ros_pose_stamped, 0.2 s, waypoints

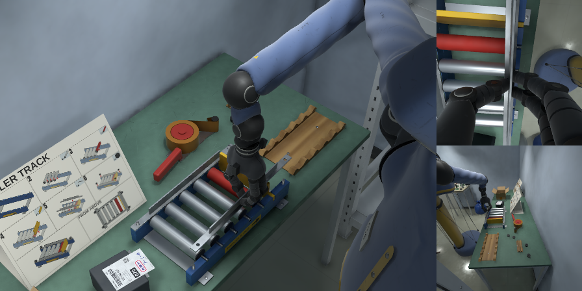R 423 -473 150, 0 -1 -100, -87 49 -1, 0, tips 0 -9 174, 15 11 177, -15 12 177. Base. Camera 281 603 1460, 14 -68 -72, -98 -20 1
pose: {position: {x: 0.4229, y: -0.4728, z: 0.1503}, orientation: {x: -0.507, y: 0.862, z: -0.004, w: 0.001}}
gripper: {position: 0.0000}
thumb: {thumb_x: 0.0000, thumb_y: -0.0090, thumb_z: 0.1741}
index: {index_x: 0.0152, index_y: 0.0110, index_z: 0.1769}
middle: {middle_x: -0.0152, middle_y: 0.0119, middle_z: 0.1769}
base: {forward: 0.0000, left: 0.0000, turn_left: 0.000}

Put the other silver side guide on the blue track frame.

pose: {position: {x: 0.4151, y: -0.4467, z: 0.1370}, orientation: {x: -0.507, y: 0.862, z: 0.000, w: -0.002}}
thumb: {thumb_x: 0.0000, thumb_y: 0.0078, thumb_z: 0.1655}
index: {index_x: 0.0152, index_y: -0.0062, index_z: 0.1686}
middle: {middle_x: -0.0152, middle_y: -0.0031, middle_z: 0.1699}
base: {forward: 0.0000, left: 0.0001, turn_left: 0.000}
